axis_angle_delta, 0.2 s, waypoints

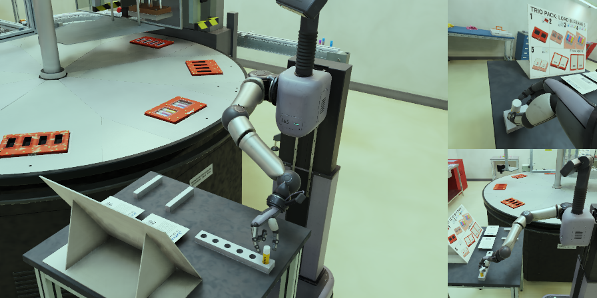R 616 162 951, 44 43 -79, 70 -71 0, 18, tips 13 18 104, 13 61 106, 6 37 62, -8 34 55. Base. Camera 1545 567 1791, -76 -45 -47, -52 85 3

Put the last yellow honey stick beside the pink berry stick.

position: 0.0 0.0 0.0; gripper: 0.9; thumb: 0.0 0.8 0.0; index: 0.0 -0.7 0.0; middle: -0.1 0.0 0.0; ring: 0.0 0.0 0.0
base: 0.0 0.0 0.0
